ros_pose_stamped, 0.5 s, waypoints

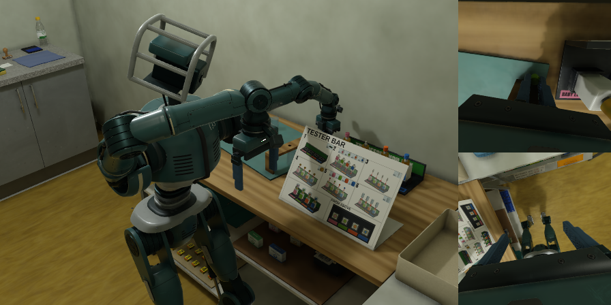R 413 -49 446, 0 0 -100, 0 -100 0, 110. L 22 802 45, -1 0 -100, 98 -21 -1, 16. Base. Camera 1092 -744 1073, -64 58 -50, 68 73 -4
right_pose: {position: {x: 0.4132, y: -0.0491, z: 0.4458}, orientation: {x: 1.000, y: 0.000, z: 0.000, w: 0.000}}
right_gripper: {position: 0.1100}
left_pose: {position: {x: 0.0219, y: 0.8023, z: 0.0452}, orientation: {x: -0.779, y: -0.628, z: 0.002, w: 0.003}}
left_gripper: {position: 0.0162}
base: {forward: 0.0000, left: 0.0000, turn_left: 0.000}

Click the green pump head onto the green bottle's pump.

right_pose: {position: {x: 0.4135, y: -0.0495, z: 0.4456}, orientation: {x: 1.000, y: 0.000, z: 0.000, w: 0.000}}
left_pose: {position: {x: 0.0228, y: 0.8013, z: 0.1366}, orientation: {x: -0.908, y: -0.418, z: -0.001, w: 0.004}}
left_gripper: {position: 0.0000}
base: {forward: 0.0007, left: 0.0000, turn_left: 0.000}
